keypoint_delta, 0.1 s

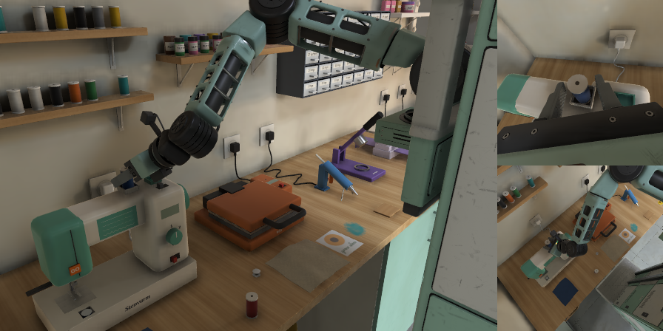R -280 359 804, -77 55 33, 39 0 92, 48. Camera 653, 0 38 92, 100 0 0

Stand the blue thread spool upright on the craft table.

R500500500510500524490500476
